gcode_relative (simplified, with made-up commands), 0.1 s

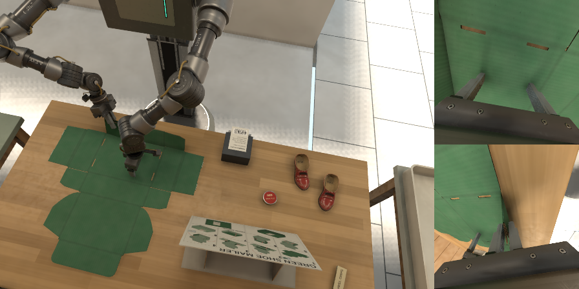R 418 -121 64, 35 35 -87, -93 6 -35, 11. L 562 15 16, -1 -13 -99, 100 -6 0, 90. Base. Camera 1002 375 1144, -47 -3 -88, -16 99 5

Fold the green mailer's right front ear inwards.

T1 G91 G1 X0.4 Y0.0 Z0.7 A0.1 B-0.1 C0.2 S7.3
T2 G91 G1 X0.0 Y0.0 Z0.0 A0.0 B0.0 C0.0 S90.1
